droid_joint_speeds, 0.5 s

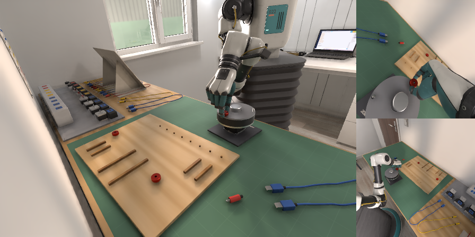R joints 16 3 123 -18 -105 27, 438 -300 104, 1 1 -100, 80 -60 0, 10, tips 14 29 124, 15 64 125, 7 44 64, -10 41 57, -21 40 52. Torso joints 353. Base. Camera 975 -434 387, -88 -3 -48, 1 100 -9

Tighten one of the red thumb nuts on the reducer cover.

[0.23, -0.24, -0.47, -0.77, -0.22, 0.83, 1.00, 0.000, 0.000, 0.000, 0.000, 0.000, 0.000, 0.000, 0.001, -0.002, -0.001, 0.004, -0.004, -0.001, 0.002, -0.001, 0.000, 0.000, 0.000, 0.000]
